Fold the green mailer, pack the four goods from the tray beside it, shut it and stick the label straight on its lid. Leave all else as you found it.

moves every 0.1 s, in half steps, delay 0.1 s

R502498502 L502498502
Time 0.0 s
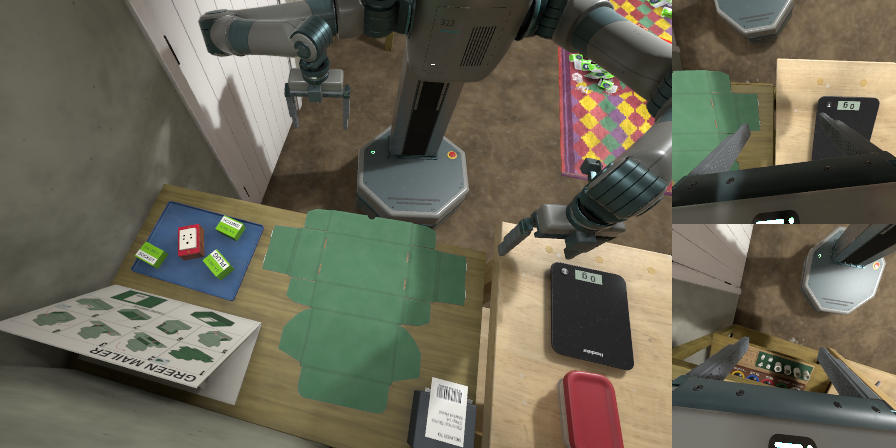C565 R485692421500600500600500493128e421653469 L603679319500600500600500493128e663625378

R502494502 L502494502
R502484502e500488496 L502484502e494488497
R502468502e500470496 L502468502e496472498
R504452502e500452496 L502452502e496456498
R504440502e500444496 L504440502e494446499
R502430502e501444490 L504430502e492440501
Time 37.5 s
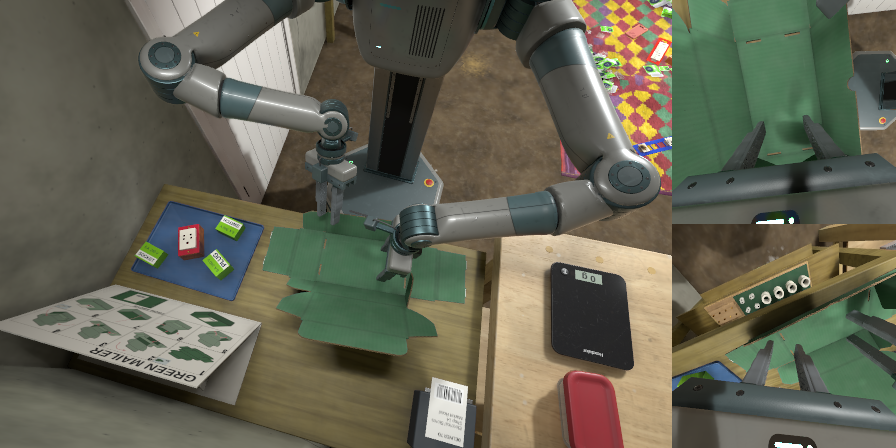C565 R489705355493590458570475434039e415623400 L525720326484599504520500598070e619634334

R485498527519528474500 L498530504
R485498527519528472492e462500543 L504514500
R485498527521526472500e462502545 L515508487
R486496525521528472492 L526508476
R486498525521528474500 L526510476500500500500
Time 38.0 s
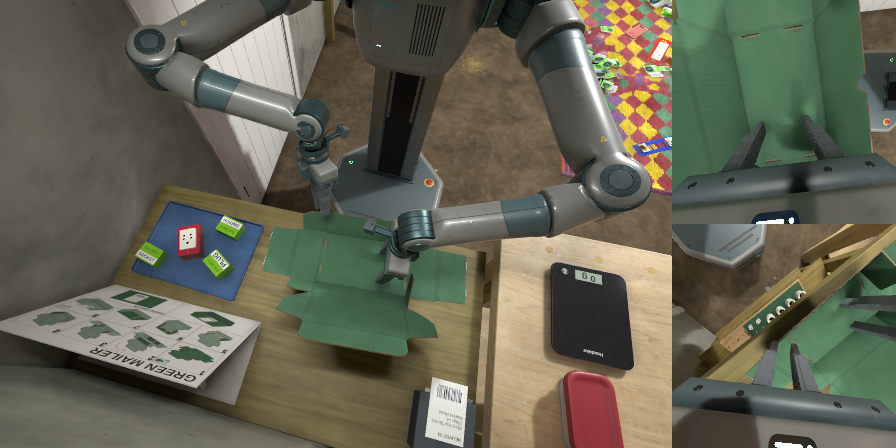C565 R486705361506596472548473417015e406624409 L525724325483599503519500598070e618638334

R488496523521528474494 L517512488
R488496523521528474500 L506518501
R488496523519528472492 L499526506
R488494523519528472500 L499526508
R486496523519526474500
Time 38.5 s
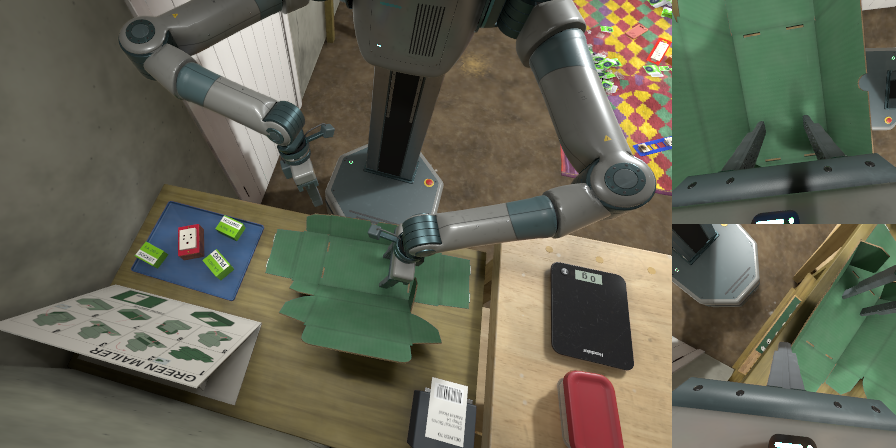C565 R483704366521596484523479405000e398626420 L527724323483599503520500598070e620638335

R491496515514518483500
hold
hold
hold
hold
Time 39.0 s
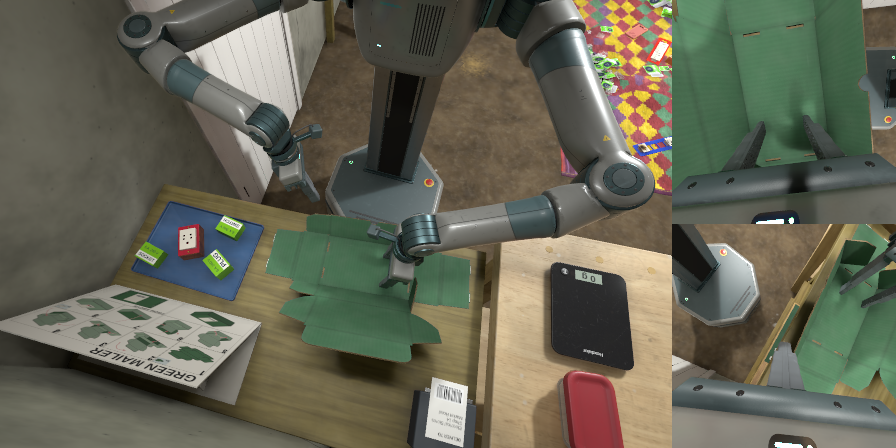C565 R481704368529595489512485402000e395628426 L527724323484599503520500598070e620638334

hold
R500530498
R502562498500498500500e507532495
R502584498e509542493 L499526508
R502582496
R506560482
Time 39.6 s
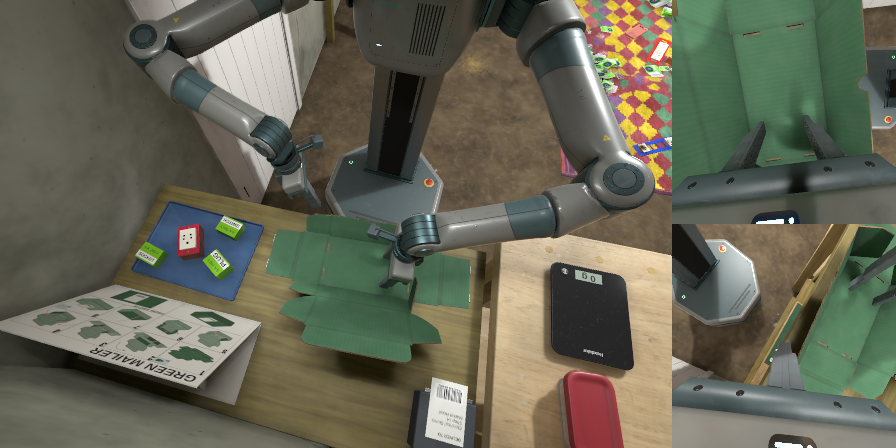C565 R481714368529595489513485402000e395632426 L527724323484599503520500598070e619638334

R507534467
R498508454500500500500
R487494450502500500500
R479486448504498498500
R475482445506498499500
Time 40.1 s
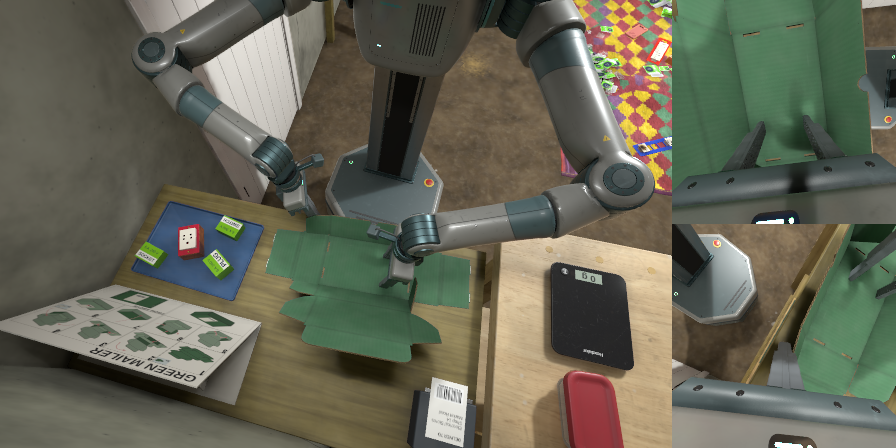C565 R481719360529595490513486402000e399637421 L527724323484599503520500598070e619638334

R483482442508496499500
R498484442510496499500
R517486445510496497500
R535490449512496497500e548496440
R548496456510498497500e554498437
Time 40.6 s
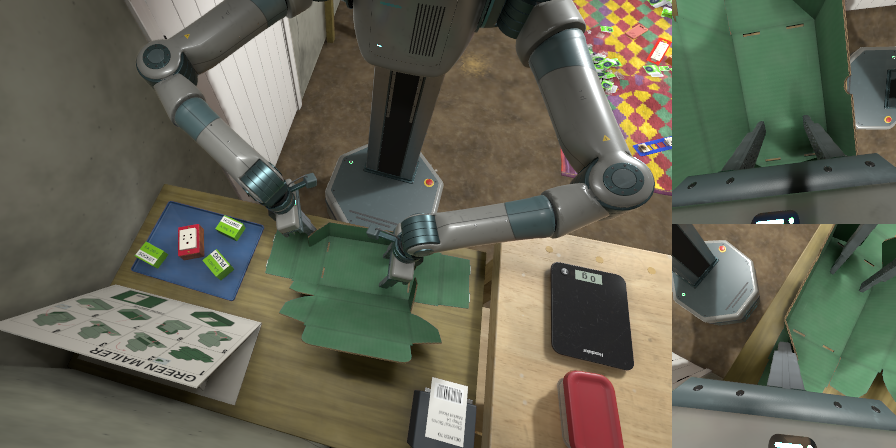C565 R480716348531595498516493401000e404635413 L527724323484599503519500598070e619638334

R556502463510498499500
R561510474510498499500
R562514482508496499500
R560518498506498499500
R557520512
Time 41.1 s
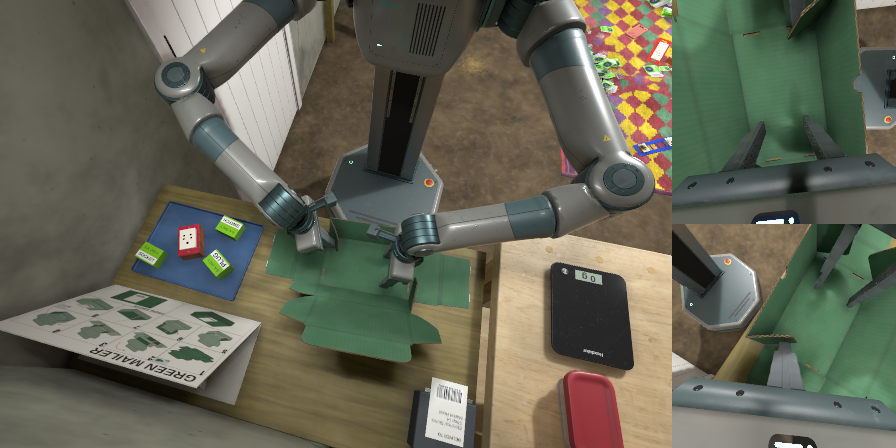C565 R492718341532594507518501402000e416636400 L527724323484599503519500598070e619637334

R548520523
R536518526
R522512520
hold
hold
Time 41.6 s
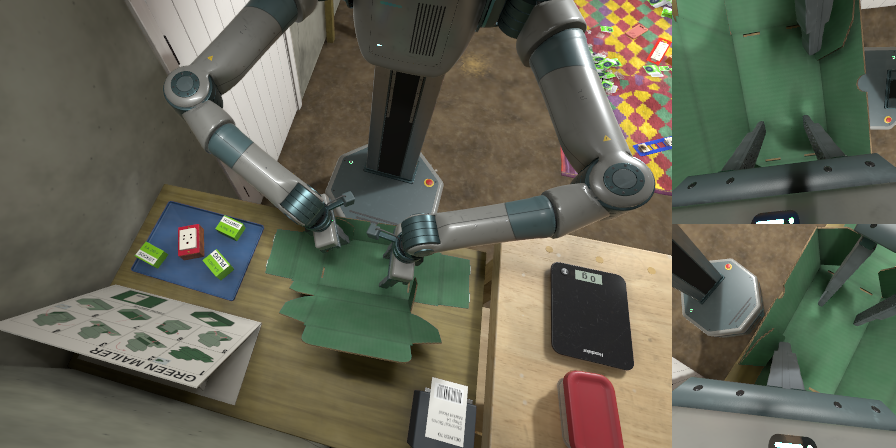C565 R501721345533594508518502402000e420639398 L527724323484599503519500598070e619637334

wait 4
R500502500
hold
hold
hold
R500500500
R489494493
R464478476
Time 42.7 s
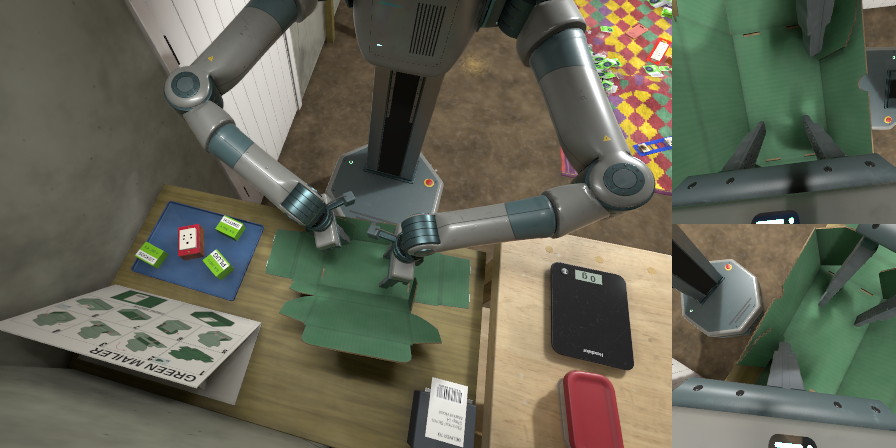C565 R501722345533594508518502402000e420639398 L527724323484599503519500598070e619637334

R439456468498500500500
R426434479496500502500
R427422489496502500500
R435424488498508498500
R438438472501518494500
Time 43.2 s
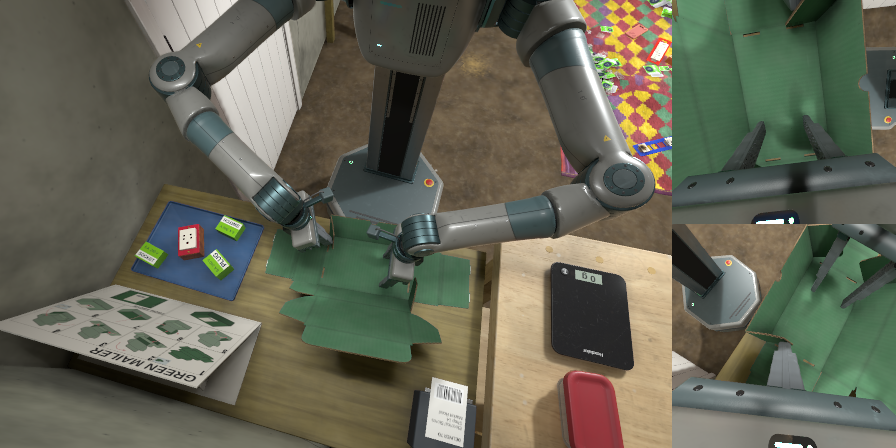C565 R488710340533594505517500401000e414633401 L527724323484599503519500598070e619637334

R439460448501528490500
R436476430501534486500
R437488420501536486500e502506498
R440492414501536486500
R448498409501530490500
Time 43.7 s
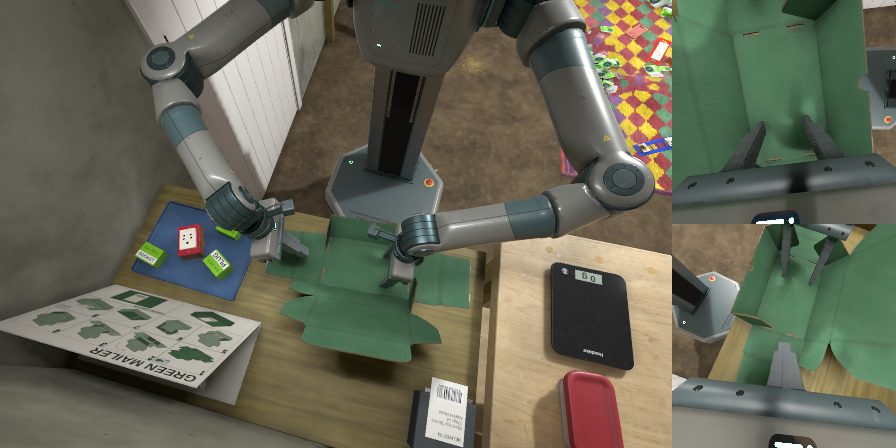C565 R474702327541591498495500400000e410631405 L527724323484599503519500598070e619637334

R459504404501522492500
R472512399500512496500
R481526404
R492542417
R504560442
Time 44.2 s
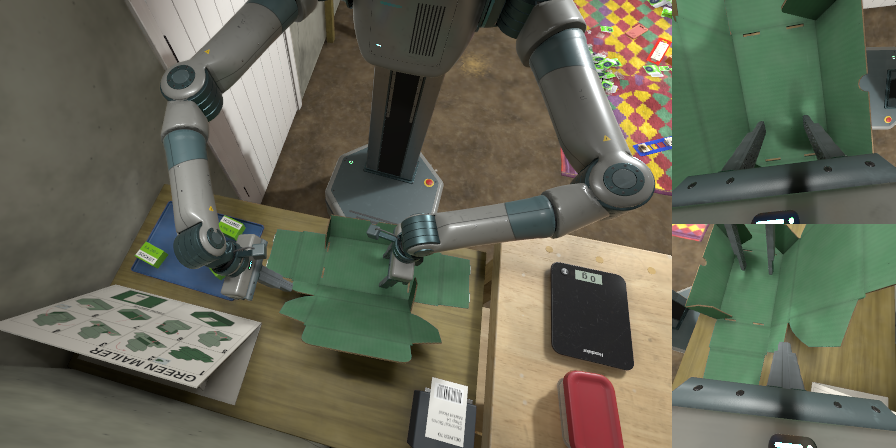C565 R466705306546589494483502402000e421634395 L527724323484599503519500598070e619637334

R515582471
R522586498
R524566520
R519536534498502502500
R512514543496502502500
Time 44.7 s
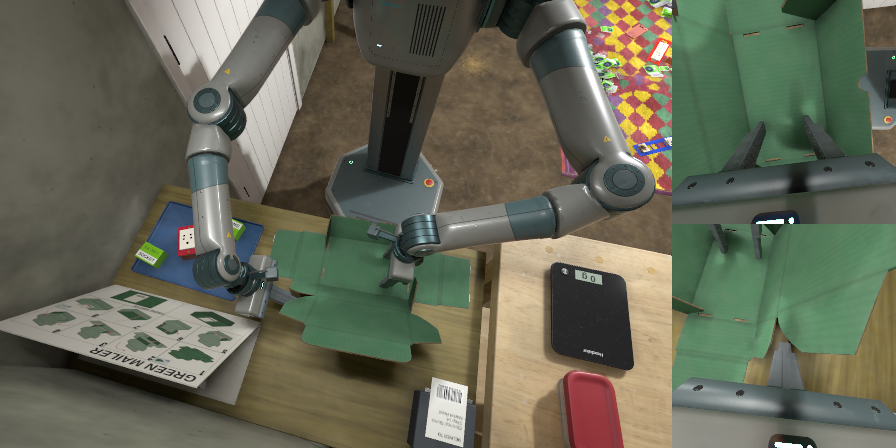C565 R470720302545589494482502402000e432643389 L527724323484599503519500598070e619637334

R503500549492504501500
R493490550488506503500
R491484551484508502500
R499478550478512504500e419476571
R514476548474514503500
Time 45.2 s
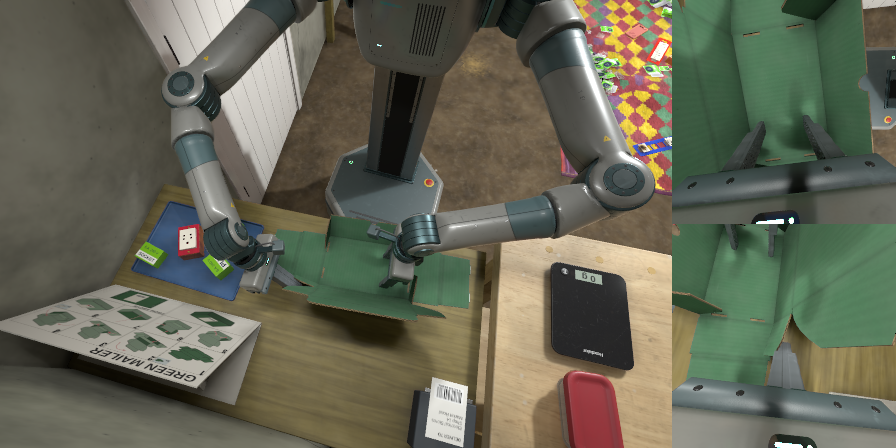C565 R470719312542589484478493403000e417642401 L527724323484599503519500598070e619637334

R530478545470516503500
R543482538472514503500
R553488531478510502500
R560496524484508500500
R563504516490504501500
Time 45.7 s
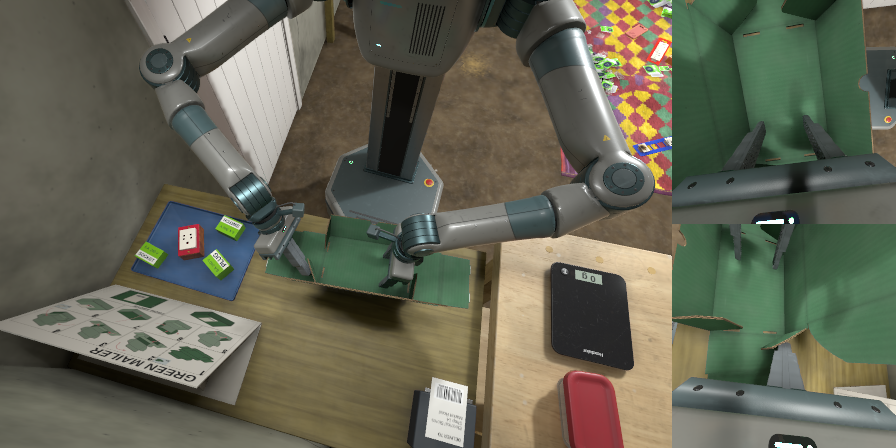C565 R477715321536585461468472409000e404637414 L527724323484599503520500598070e619638334

R564512508492504501500
R565516496
R560518486496502500500e536518463
R555520475
R545518468
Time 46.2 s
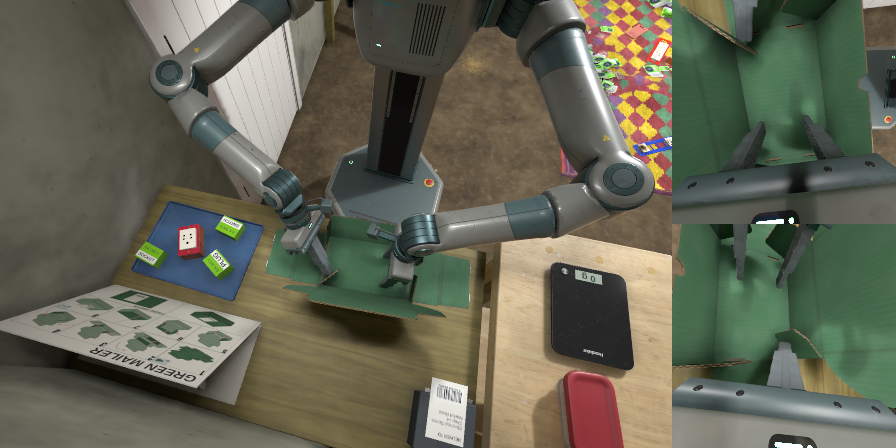C565 R491718321534583456466467412000e408641410 L527724323484599503520500598070e619638334

R537516465
R527512470
hold
R505502492
hold
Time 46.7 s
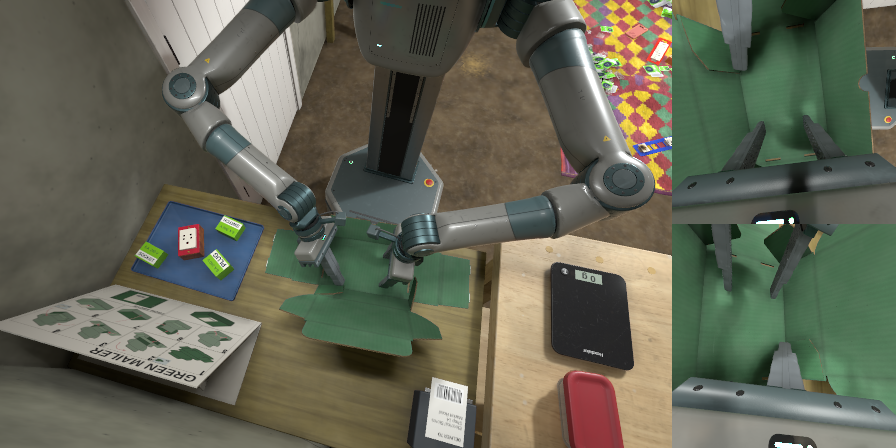C565 R497721315534583456466467412000e415644403 L527724323484599503520500598070e619638334

hold
hold
hold
hold
R473484526
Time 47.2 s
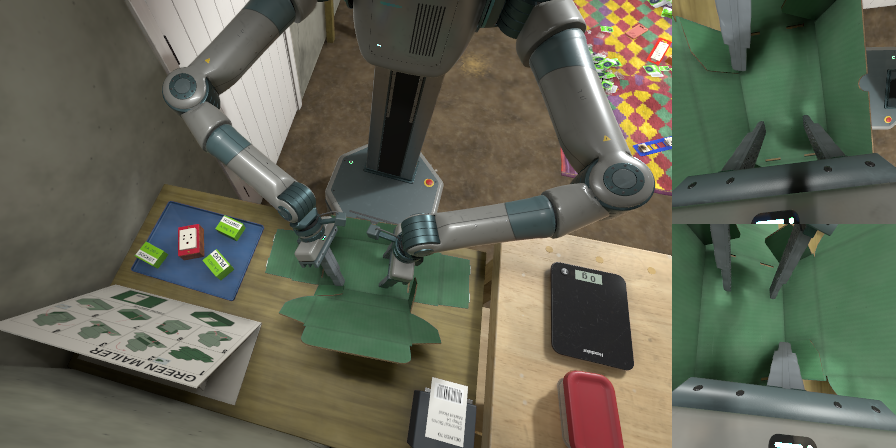C565 R497721315534583455466467412000e416644403 L527724323484599503520500598070e619638334

R447464547
R429438551502500500500
R430424539502498500500
R441426525504490502500
R454438518502484504510e469446527
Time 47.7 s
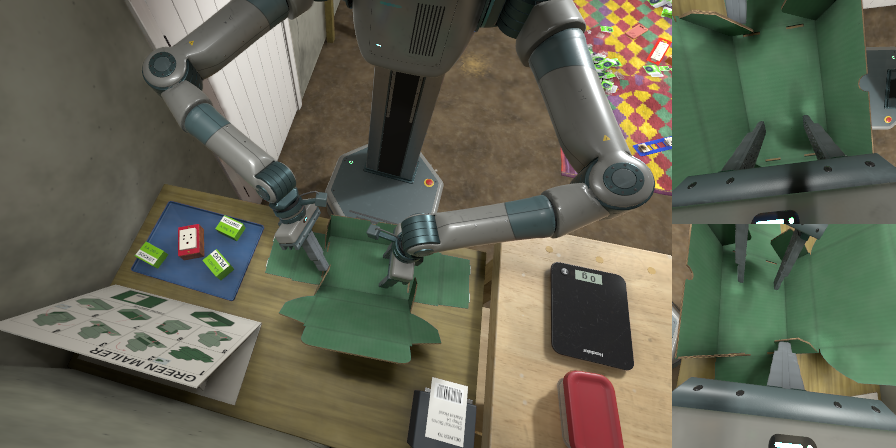C565 R486710323534583456466467412000e406638411 L527724323484599503520500598070e619638334

R466460515501474510507
R474482518501466514509
R478496516500460516500
R480498516500458516506
R480500516500456516500
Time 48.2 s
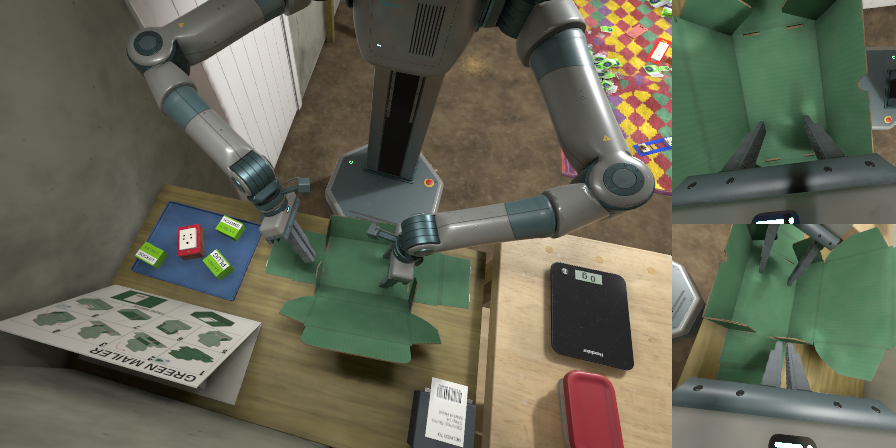C565 R479704326536586464491465407012e402629415 L527724323484599503520500598070e619638334

R480500516500458516503
R478500516500458516500
R478500516498458516503
R478498516498458516500
R478500518498458518504
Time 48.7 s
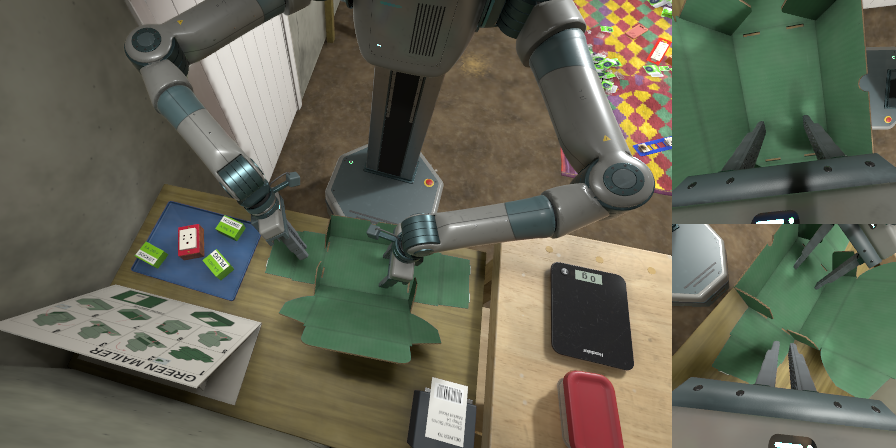C565 R474704330535590476526466410018e402627415 L527724323484599503520500598070e619638334

R478500516500458518500
R478500518500458518503
R478498516500458516500
R476498516500458516503
R477500514500458516500e509482487
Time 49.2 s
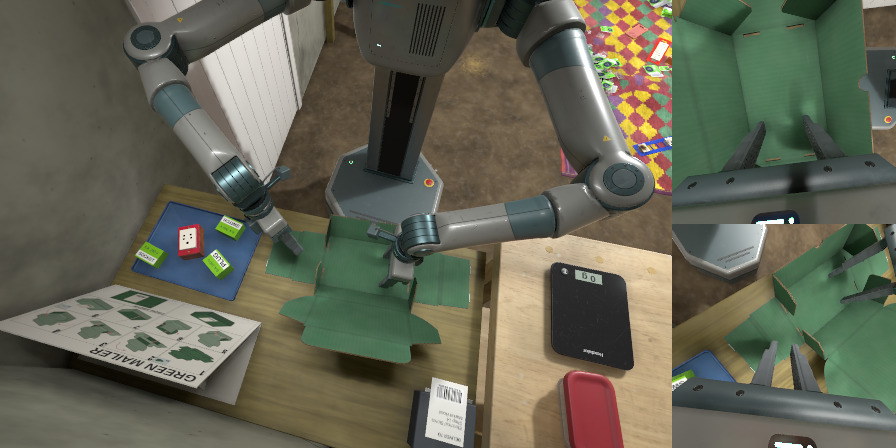C565 R469704334529595486557471423028e403625413 L527724323484599503520500598070e619638334

R477500514498458516503e509482487 Le500522504
R476500516498458518500e507486491
R476498516498458518504e507488491 Le496510502
R476500516500458518500
R475498514500458516503
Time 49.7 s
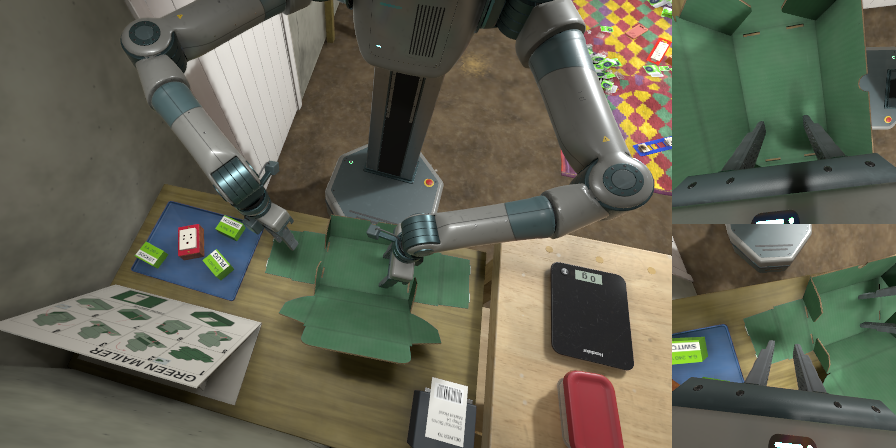C565 R464704337520598494582480447035e404622412 L527724323484599503520500598070e619638334

R475498514500458516500
R475500514500460516500
R475512514501464514500
R475528512499470512500
R471554509499480508500
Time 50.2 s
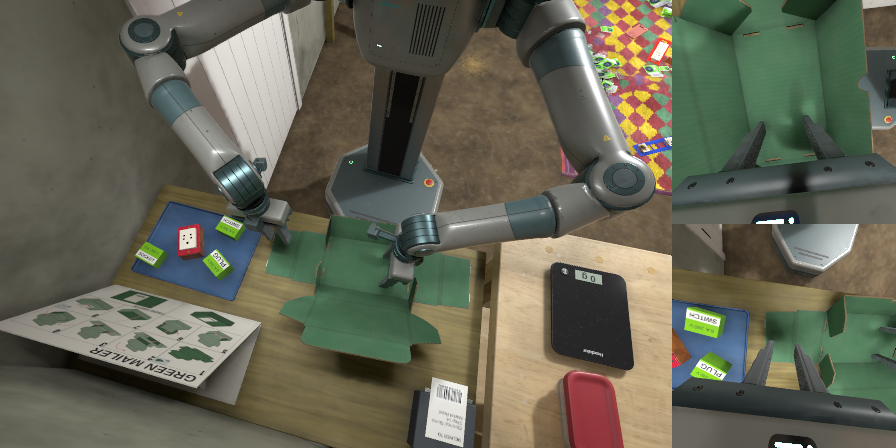C565 R458704340510600498596490475038e405619410 L527724323484599503520500598070e619637334

R471576507499490506503
R475588506
R483586504
R492564503500500500500
R496540500
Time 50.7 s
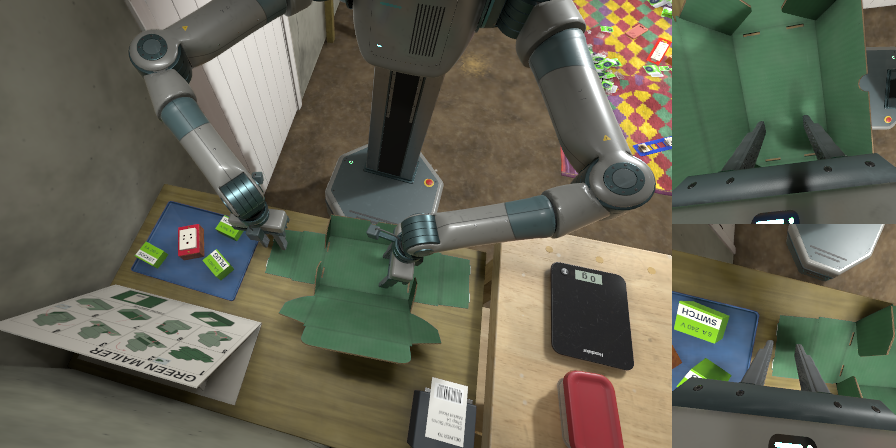C565 R453721342507600499598493481041e405627411 L527724323484599503520500598070e619637334

R500522500
R502516500e507506493
Re505500494
R500510500
hold
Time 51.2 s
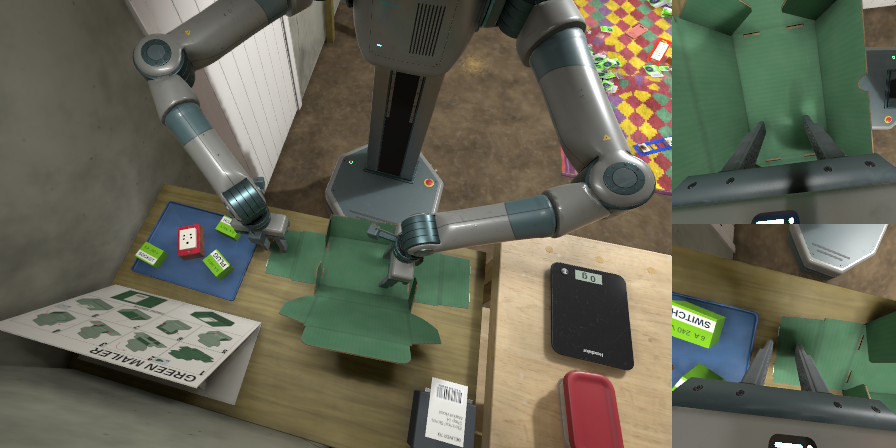C565 R452725342506600499598494481041e405630411 L527724323484599503520500598070e619637334

hold
R508506499
R516502498
R518502498
hold
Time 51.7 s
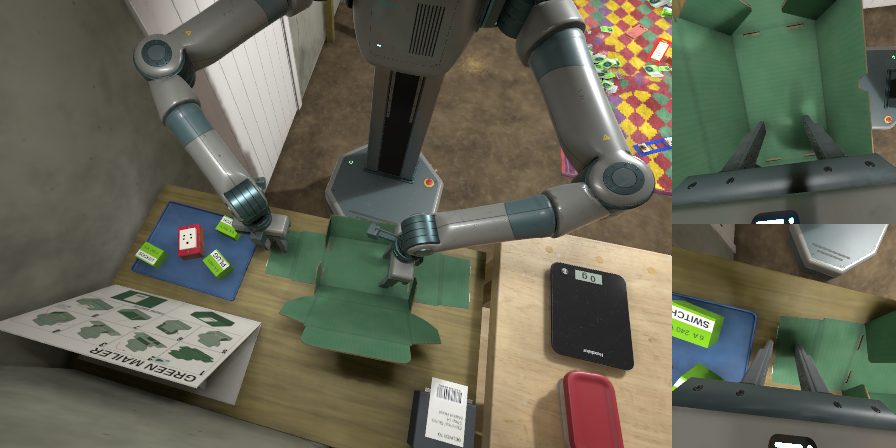C565 R453725341506600499598494481041e406630410 L527724323484599503520500598070e619637334

hold
hold
hold
R506494499
R508488499
R508478499
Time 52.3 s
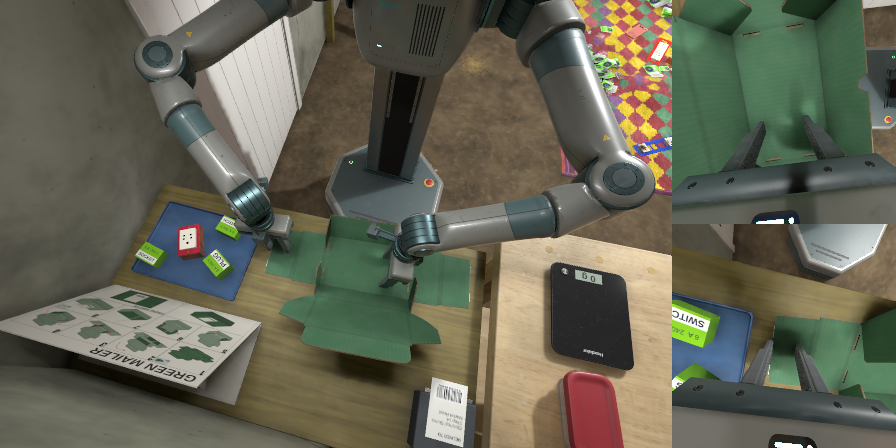C565 R455725341506600499598494482041e407630409 L527724323484599503520500598070e619637334

R510470497
R514464497
R518462496
R525460494500500498497
R531462495
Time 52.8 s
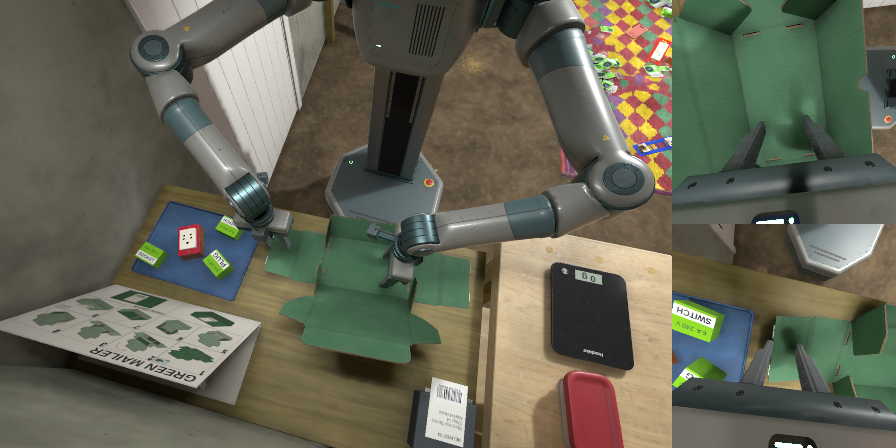C565 R456718341506600499598494481042e406627409 L527724323484599503520500598070e619637334

R537464493
R541468492
R545472492
R543478492
R533490495
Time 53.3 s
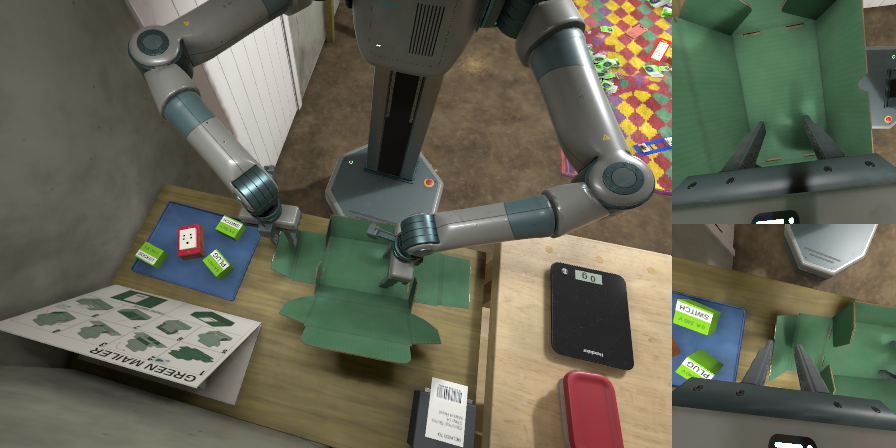C565 R462710340505600499598495481040e409622406 L527724323484599503520500598070e619637334

hold
hold
R506506499
hold
R502508500498500496497
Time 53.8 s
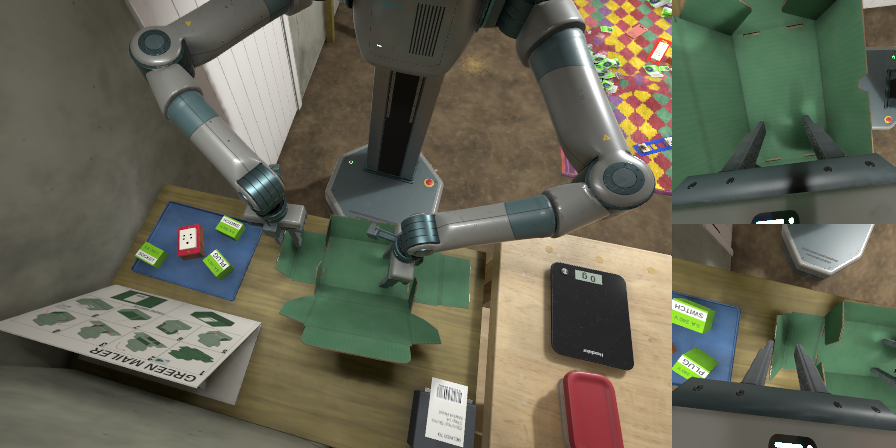C565 R465709339505600499598495481039e410621405 L527724323484599503520500598070e619637334

R482514504
R457524508494500497486
R437526512490500497500
R428524513484500496486e448510565
R424514515480502496500
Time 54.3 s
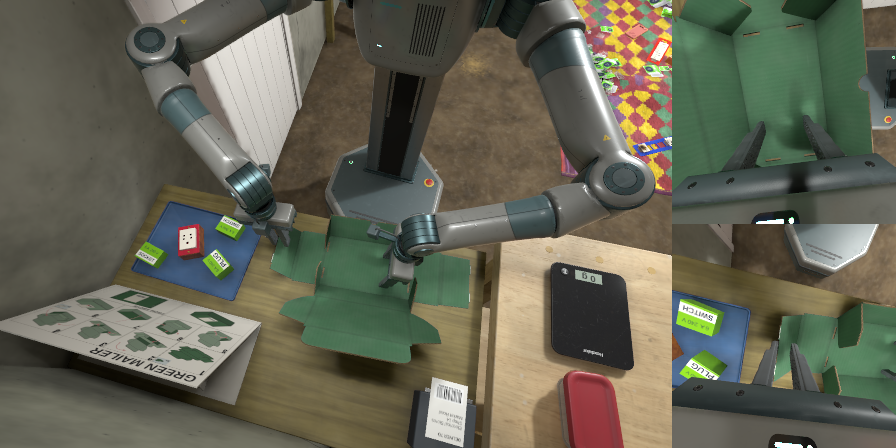C565 R456712341506600496598493481010e406623409 L527724323484599503519500598070e619637334

R430510515480502498491 L501522506500500502514
R451506511486502499500 L501496506
R475502506 L501466506500500502532
L501442506500500502500
L502424502500500502512
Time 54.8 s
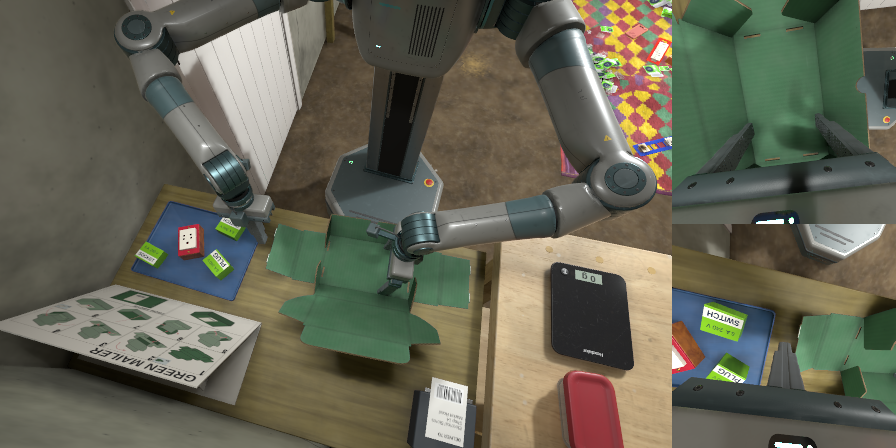C565 R445714343508599485598489481000e396624423 L527722324483599503520500598115e620637334

L504420504
L504414502
L518420498500500496500
L537432491499500490500
L568456486498500484500
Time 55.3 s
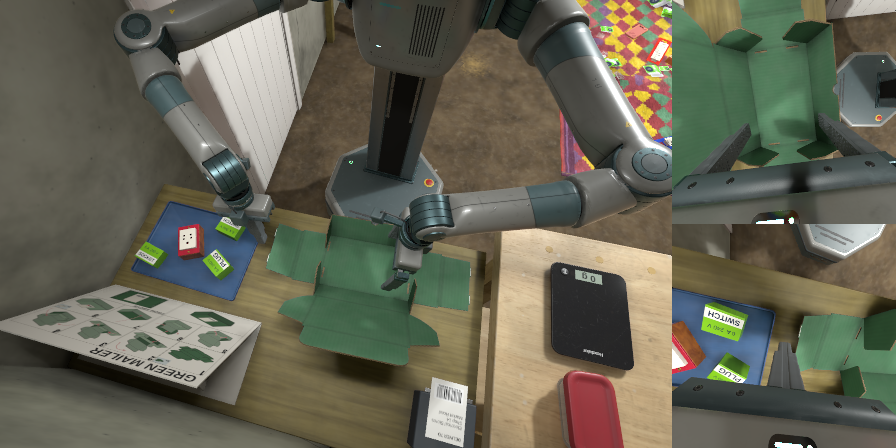C565 R445714343508599485598489481000e396624423 L528704323484599503519500598125e623627334

L586476484496498480500
L569490489498498484500
R502502502 L539498494
R502518502 L520510498
R500536502 L520520498
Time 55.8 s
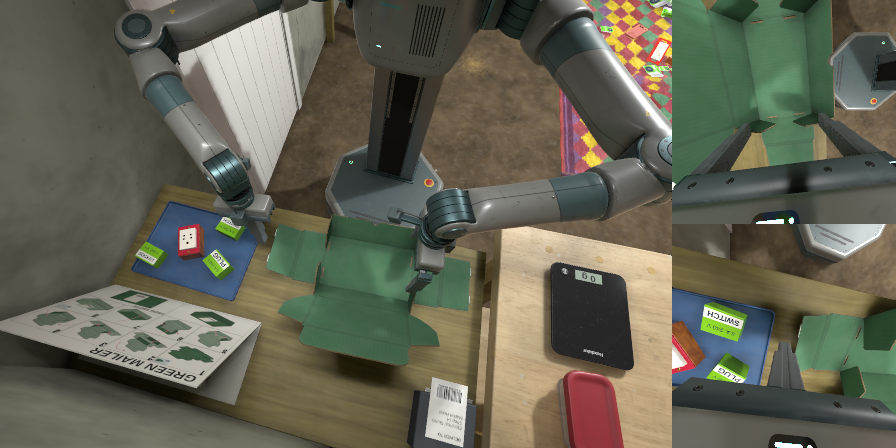C565 R445714343508599485598489481000e396624423 L542700320494600501519500598125e628622335

R500548502 L520526498
R502546502 L516528500e506512503
R502532500 L510528501e498510500
L504526500
L502520502
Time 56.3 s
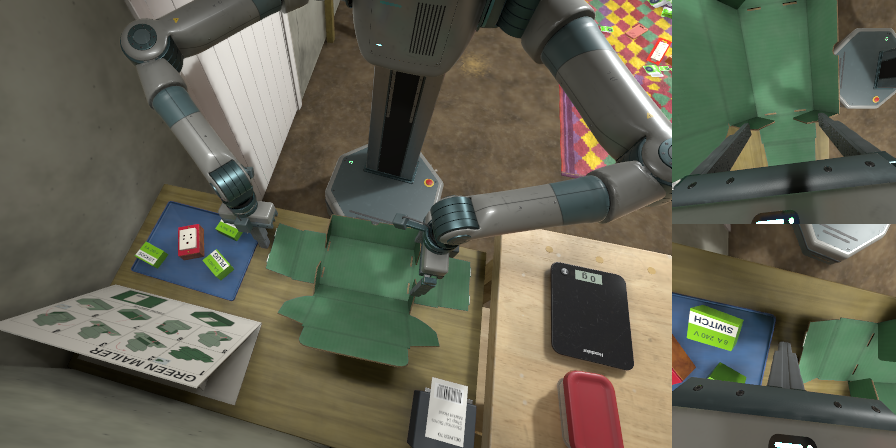C565 R445723343508599485598489481000e397628422 L544705320494600500519501598125e631623336

hold
hold
hold
hold
hold
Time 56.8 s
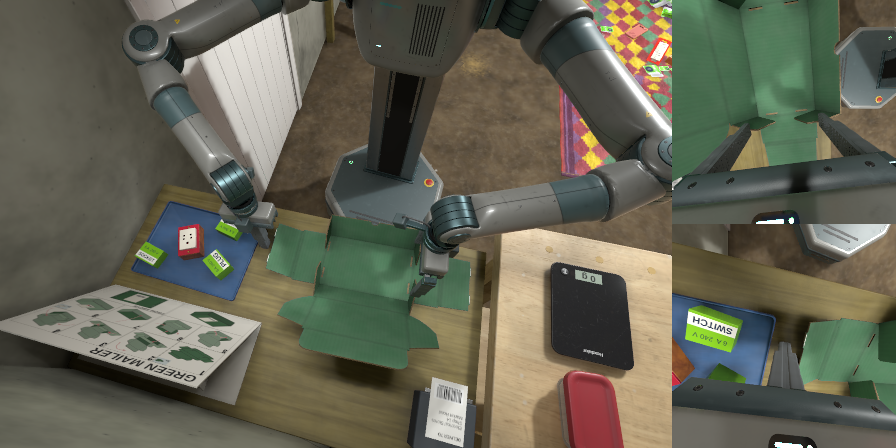C565 R445723343508599485598489481000e397629422 L544705319494600499519502598125e631623336

hold
hold
R502496502
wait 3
L503520506502500498492
L503522508502500498476
L503524508
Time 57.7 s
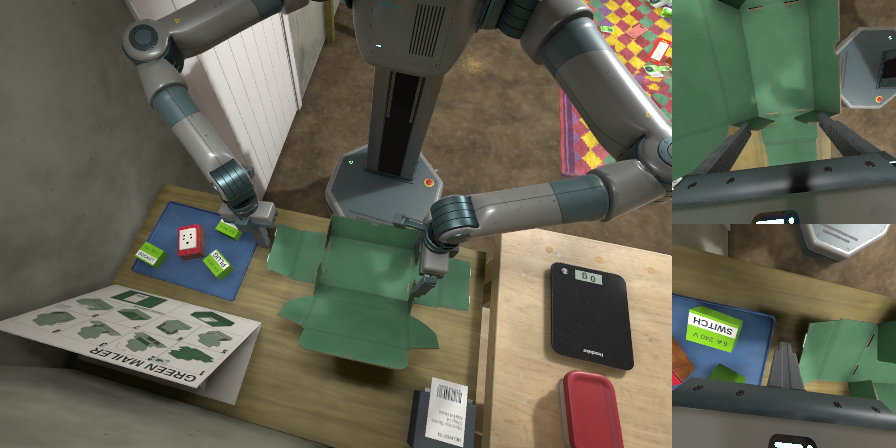C565 R445723343508599485598489481000e397629422 L544705319494600499519502598117e631624336

L503522506502500500481
L503524506
L503520506502500500483
L503522508498500500500
L501518506496500502486
